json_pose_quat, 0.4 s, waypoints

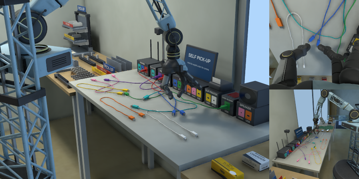R 521 -431 102, -2 -5 -100, 88 -47 1, 24, tips 0 -24 176, 30 125 157, 0 23 178, -30 124 157. Base. Camera -932 -1194 705, 78 53 -33, 55 -83 -4
{"arm": {"position": [0.521, -0.431, 0.102], "rotation": [0.018, 0.857, 0.514, -0.022], "gripper": 0.024, "thumb": [0.000, -0.024, 0.176], "index": [0.030, 0.125, 0.157], "middle": [0.000, 0.023, 0.178], "ring": [-0.030, 0.124, 0.157]}, "base": [0.000, 0.000, 0.000]}

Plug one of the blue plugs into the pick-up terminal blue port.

{"arm": {"position": [0.521, -0.429, 0.072], "rotation": [0.012, 0.942, 0.333, -0.025], "thumb": [0.000, -0.024, 0.175], "ring": [-0.030, 0.125, 0.157]}}
